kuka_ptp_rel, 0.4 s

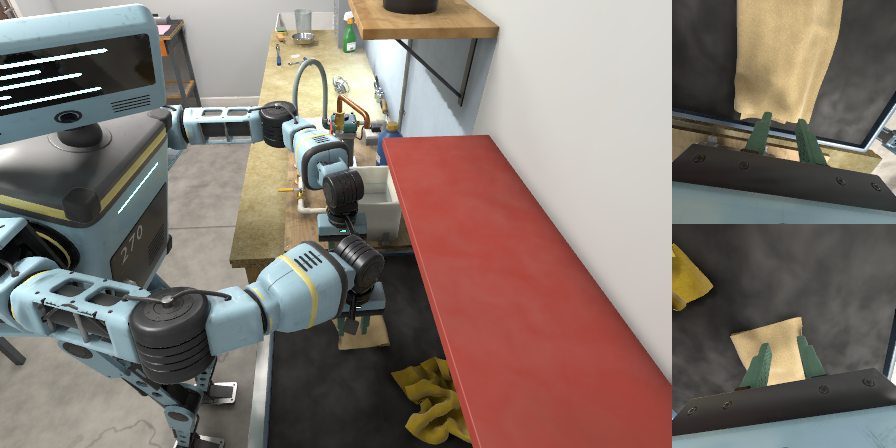R joints 114 20 -107 67 -77 81 -55, 586 -142 41, -1 -1 -100, -98 -19 1, 36. L joints 107 15 -93 73 92 -88 -22, 546 58 47, -1 0 -100, -99 -16 1, 34. Torso joints 481. Base. Camera 590 -599 746, -6 74 -67, 100 9 0

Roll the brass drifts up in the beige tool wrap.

R: PTP_REL {A1 -0.61, A2 -0.15, A3 -0.14, A4 -0.28, A5 -0.32, A6 -0.51, A7 -0.08}
L: PTP_REL {A1 -0.72, A2 -0.20, A3 -0.23, A4 -0.42, A5 -0.50, A6 0.53, A7 -0.27}
L: GRIP(31.2)
